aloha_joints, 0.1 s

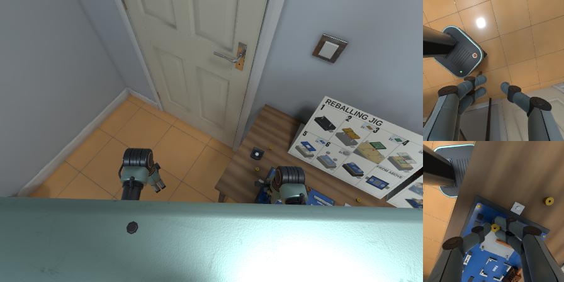R joints -22 -1 101 -1 -79 1, 281 -232 46, 0 0 -100, 100 -2 0, 5, tips 0 -12 145, 12 10 146, -12 9 146. L joints -18 -3 104 -4 -88 -140, 306 231 82, -3 3 -100, 77 64 -1, 24, tips 0 21 145, 12 -20 147, -12 -20 146. Torso joints 932. Base. Camera 113 1 872, 44 1 -90, 3 -100 0
[-0.311, -0.046, 1.816, -0.070, -1.537, -2.452, 0.19, 0.000, 0.021, 0.145, 0.012, -0.020, 0.147, -0.012, -0.020, 0.146, -0.384, -0.018, 1.755, -0.013, -1.372, 0.020, 0.04, 0.000, -0.012, 0.145, 0.012, 0.010, 0.146, -0.012, 0.009, 0.146, 0.932, 0.000, 0.000, 0.000]

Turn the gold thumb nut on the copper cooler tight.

[-0.310, -0.046, 1.815, -0.070, -1.537, -2.452, 0.19, 0.000, 0.021, 0.145, 0.012, -0.020, 0.147, -0.012, -0.020, 0.147, -0.383, -0.022, 1.755, -0.020, -1.372, 0.532, 0.00, 0.000, -0.003, 0.141, 0.012, 0.004, 0.144, -0.012, 0.004, 0.144, 0.932, 0.000, 0.000, 0.000]
